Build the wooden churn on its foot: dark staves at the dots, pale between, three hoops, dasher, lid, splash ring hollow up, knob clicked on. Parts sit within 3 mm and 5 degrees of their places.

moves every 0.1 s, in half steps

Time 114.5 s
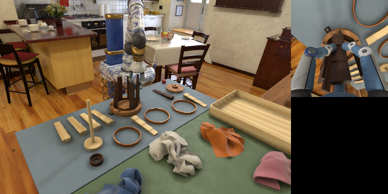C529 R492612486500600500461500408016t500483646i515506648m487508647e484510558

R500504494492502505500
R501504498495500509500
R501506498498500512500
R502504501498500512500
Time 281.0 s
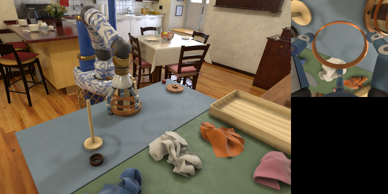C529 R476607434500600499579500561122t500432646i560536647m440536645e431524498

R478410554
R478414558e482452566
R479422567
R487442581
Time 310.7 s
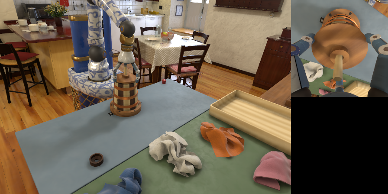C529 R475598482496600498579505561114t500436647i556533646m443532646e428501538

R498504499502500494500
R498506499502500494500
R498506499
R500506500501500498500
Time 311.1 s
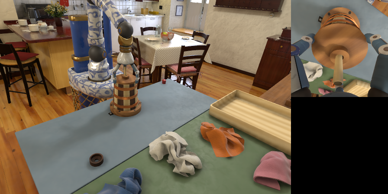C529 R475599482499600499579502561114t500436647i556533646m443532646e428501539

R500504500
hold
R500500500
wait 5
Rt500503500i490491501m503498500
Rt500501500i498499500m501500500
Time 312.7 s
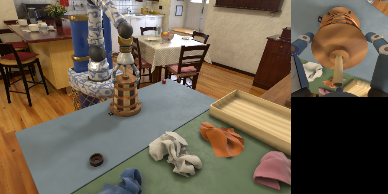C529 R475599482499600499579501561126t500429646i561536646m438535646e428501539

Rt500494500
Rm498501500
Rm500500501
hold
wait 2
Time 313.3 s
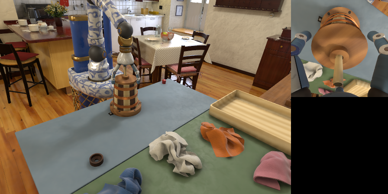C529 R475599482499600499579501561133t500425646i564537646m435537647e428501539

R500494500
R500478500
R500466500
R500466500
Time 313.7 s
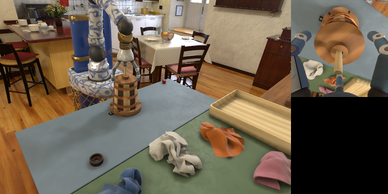C529 R475595482499600499579501561133t500425646i564537646m435537647e429501542

R500474500
R500486500
hold
hold
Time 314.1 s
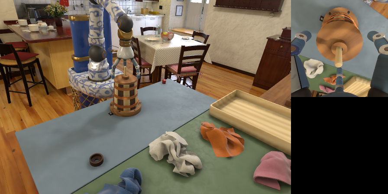C529 R475592482499600499579501561133t500425646i564537646m435537647e430501544

R500478500t500503501i497498501m501500500
R498452499t500508501i493495501m506497500
R493432489t500512500i489493500m510494500
R486428474502500501500i490494500m510494500
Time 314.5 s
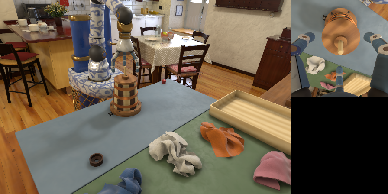C529 R474583481499600499579501561120t500432647i558533647m440534647e431501547

R474454445t500507500i490495500m510494500
R463484418t500504500i489494500m510494500
R463510405t500504500i489494500m510494500
R472526404t500506500i496498500m509495500
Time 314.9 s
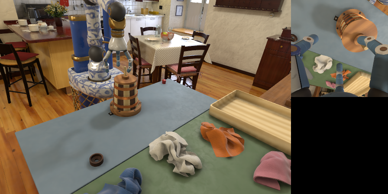C529 R467579463499600500579500561093t500441647i544526647m454526647e425502534

R485542409t500508500i496498500m504498500
R498558414t500509500m503498500e473536396
R507566419t500498500i498499500
R512568421t500506500i487492498m514492498
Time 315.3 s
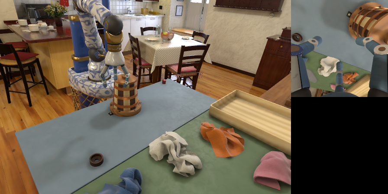C529 R467591445499600501579500561085t500446647i542525647m458524647e420510511

R514570422t500502500i499499500m501500500
R512570421t500504500m499501500
R512570421t500502500
R514568424
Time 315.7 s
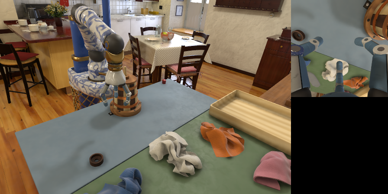C529 R470606429499600501579500561079t500451647i540523647m459524647e422522493

R514568424
R512570421498500499500
R512570421
R514570424
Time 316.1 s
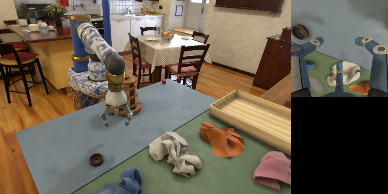C529 R472620412499600501579500561079t500452647i541524647m459524647e427537479

R515566427
R513562432498500499500
R510548446
R508532462
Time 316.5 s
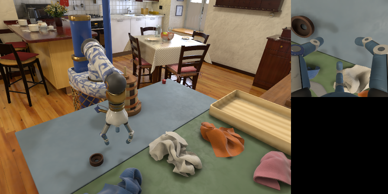C529 R474632399499600502579500561079t500452647i541524647m459524647e436556470

R505516481
R502506494498500499500
hold
hold
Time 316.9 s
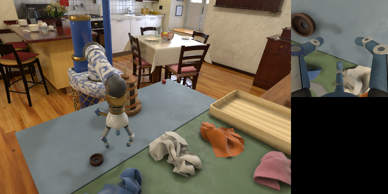C529 R475634398499600501579500561079t500452647i541524647m459524647e438560469

B500499500
B500493500
B499481500
B499468501
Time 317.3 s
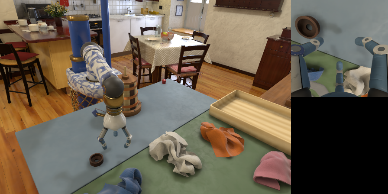C529 R472633396499600500579500561079t500452647i541524647m459524647e435560467

B499458501
B499454500
B498455500
B498461501
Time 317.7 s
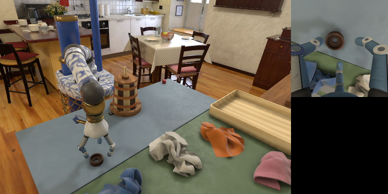C529 R455634383499600501579500561079t500452647i541524647m459524647e420560456

B499471501
B500484500
hold
hold
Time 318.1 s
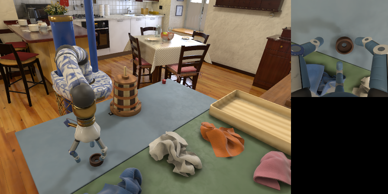C529 R451634379499600501579500561079t500452647i541524647m459524647e414560451

hold
hold
hold
hold
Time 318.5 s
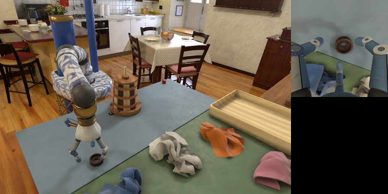C529 R451634379499600501579500561079t500452647i541524647m459524647e414560451

R512518507
R522536515
R519544511498500499500
R511538506
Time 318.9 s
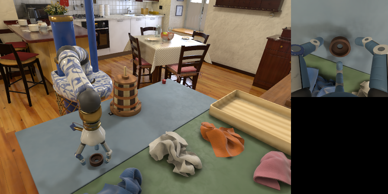C529 R455641381500600500579500561079t500452647i541524647m459524647e415561451

R504524501
hold
hold
hold
Rt500518500i485491500m515491500
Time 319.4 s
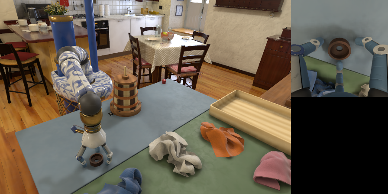C529 R455643382500600500579500561079t500452647i541523647m459524647e415562450

hold
Ri487493500
hold
Rt500503499i496498499m504498499
Rt500505499i494497499m506497499
Rt500507498i492495498m508496498
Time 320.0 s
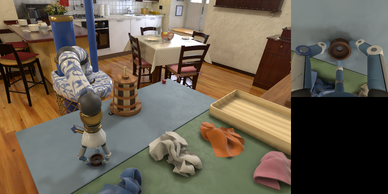C529 R455643382500600500579500561048t500469647i528516647m472516647e415562450

Rt500508498i490494498m510494498
Rt500509497i489493497m512493497
Ri488493496m513493497
hold
hold
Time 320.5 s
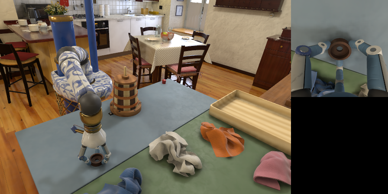C529 R455643382500600500579500561047t500469647i528516647m472516648e415562450

R499476502
R500450506
R504432534
R510430564
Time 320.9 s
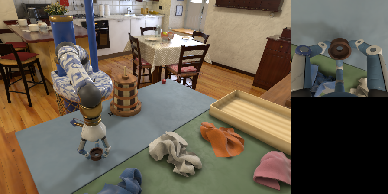C529 R455634384500600499579500561047t500469647i528516647m473516648e413554453

R510428581
R513430586
R512432588503500499500
R513430590
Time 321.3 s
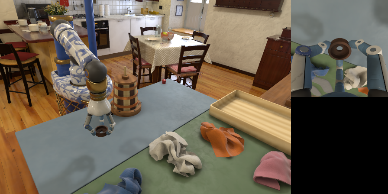C529 R458621400500600499579501561047t500469647i528516647m473516648e408534463

R512430588
R514430588e485440558
R514430588
R514430588
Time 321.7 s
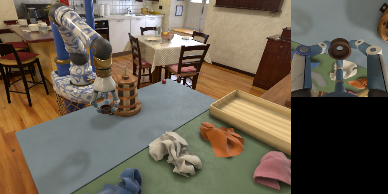C529 R460604421500600499579500561047t500469647i528516647m473516648e404520477

R514430587
R514430588
R512432588
R514432588
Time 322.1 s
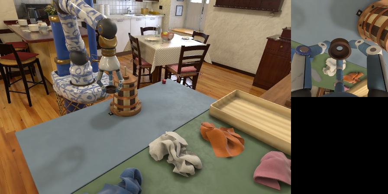C529 R463589439501600499579500561047t500469647i528516647m473516648e404509494

R519436591
R526442591
R538456593
R550470596504500500500
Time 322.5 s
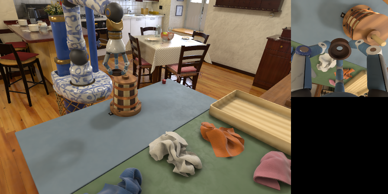C529 R468577459500600499579500561047t500469647i528516647m473516648e405503510

R558484590
R560494580
R549498563
R533498542
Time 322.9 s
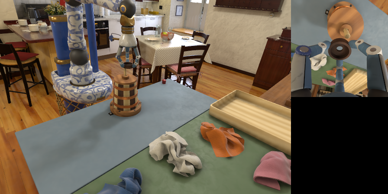C529 R480575476500600500579500561047t500469647i528516647m473516648e408503514

R516500521
R506500507
hold
hold
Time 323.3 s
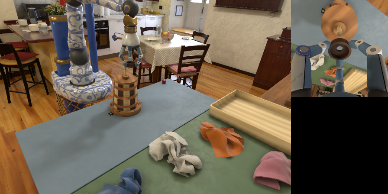C529 R482575479500600501579499561047t500469647i528516647m473516648e409503513

R483502504
R470504512499498497500
R464506516
R467508513499500497500
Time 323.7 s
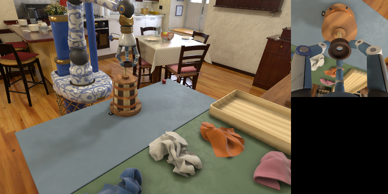C529 R477576481502600500579498562047t500469647i528516647m473516648e407501523

R481512506
R490514503
hold
R500502500
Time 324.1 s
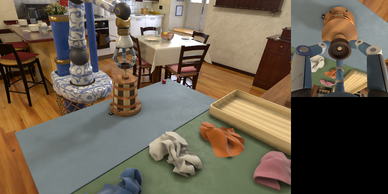C529 R474579482503600500579498561047t500469647i528516647m473516648e407501528

hold
hold
R500520500
R500540500
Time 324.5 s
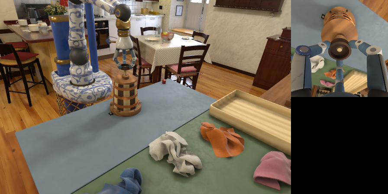C529 R475580482503600500579498561047t500469647i528516647m473516648e407501527

R500546500
R501540498
R502530501
R502522501
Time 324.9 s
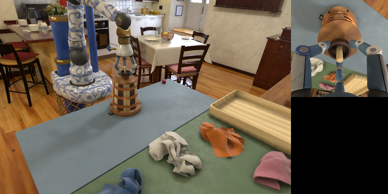C529 R475589482502600501579498561047t500469647i528516647m473516648e407501523

hold
R500502500
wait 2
Rt500501500i499500500m501499500
Rt500500499i499500500m501500500
Rt500499500i501500500m499500500
R500502500t500499500i501500500m499501500
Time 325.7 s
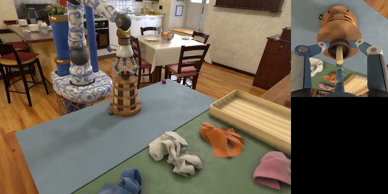C529 R475590482503600500579498561050t500467647i529516648m471517648e407501522

Rt500498500i502501500m498501500
Rt500497500i502501500m498501500
Rt500492500i506504499m493504499
Rt500495500i504503499m495503499
